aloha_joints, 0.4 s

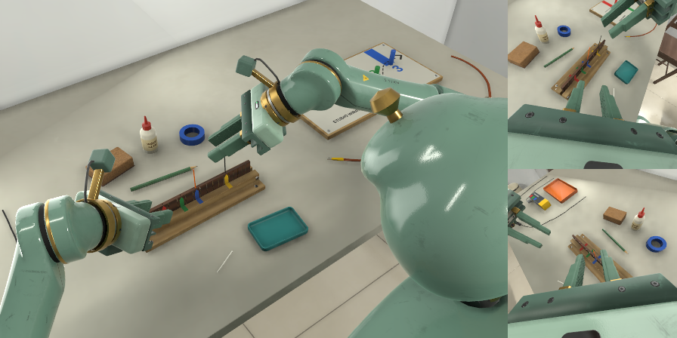R joints 94 29 -64 99 -124 70 -15, 639 3 911, 38 67 -64, 87 -49 1, 30. L joints 63 45 -28 117 -125 86 -37, 579 146 888, 38 -69 -62, -88 -48 0, 30. Torso joints 140. Camera 61 287 1491, 61 -37 -70, -52 -85 1
[1.094, 0.788, -0.491, 2.039, -2.179, 1.509, -0.643, 0.27, 1.644, 0.512, -1.124, 1.728, -2.167, 1.214, -0.254, 0.27, 0.140]

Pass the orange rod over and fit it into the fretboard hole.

[1.094, 0.788, -0.492, 2.039, -2.180, 1.510, -0.643, 0.27, 1.675, 0.555, -1.102, 1.769, -2.131, 1.255, -0.262, 0.27, 0.140]
